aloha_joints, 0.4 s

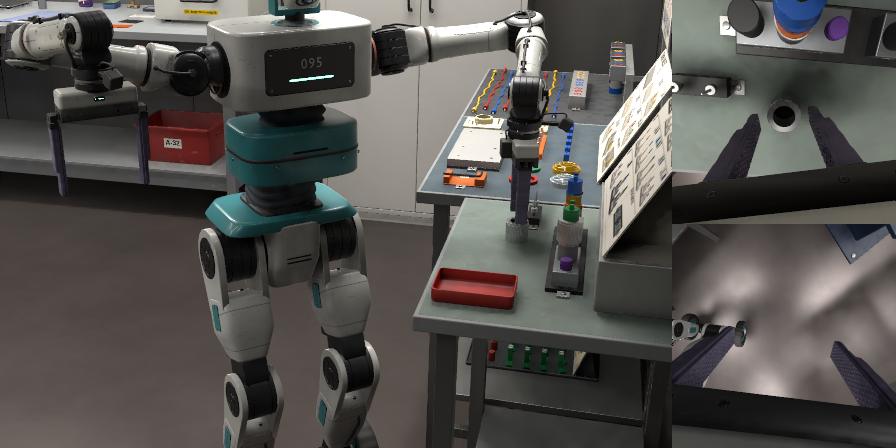R joints 11 105 5 103 109 -102 14, 342 -487 246, 0 0 -100, 0 -100 0, 128. L joints 112 70 -122 112 93 -77 101, 408 355 63, 0 1 -100, 87 -49 0, 64. Torso joints 387. Base. Camera 1883 -815 771, -83 42 -37, 45 89 -1
[1.951, 1.214, -2.122, 1.952, 1.615, -1.345, 1.759, 0.50, 0.195, 1.837, 0.081, 1.799, 1.896, -1.777, 0.247, 1.00, 0.387, 0.000, 0.000, 0.000]

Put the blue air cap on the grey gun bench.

[2.092, 1.212, -2.059, 1.890, 1.737, -1.520, 1.428, 0.36, 0.192, 1.838, 0.083, 1.798, 1.897, -1.776, 0.247, 1.00, 0.387, 0.000, 0.000, 0.000]
